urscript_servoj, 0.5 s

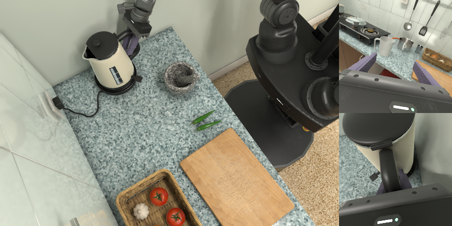R joints 13 14 -13 99 10 32 138, 600 -407 142, 54 9 -83, 11 -99 -3, 24. L joints 70 -37 -47 147 62 68 50, 157 496 239, 88 37 -29, 41 -91 7, 110. Torso joints 532. Camera 745 252 1096, -15 -33 -93, -86 50 -4
servoj([0.2224, 0.2494, -0.2214, 1.7253, 0.1673, 0.5551, 2.4030]) # right
rq_move(200) # right
servoj([1.2199, -0.6454, -0.8194, 2.5599, 1.0817, 1.1872, 0.8802]) # left
rq_move(0) # left
set_torso([0.532])

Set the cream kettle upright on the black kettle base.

servoj([0.2765, 0.2320, -0.1757, 1.7625, 0.2034, 0.4965, 2.3483]) # right
rq_move(255) # right
servoj([1.2198, -0.6447, -0.8204, 2.5592, 1.0819, 1.1877, 0.8801]) # left
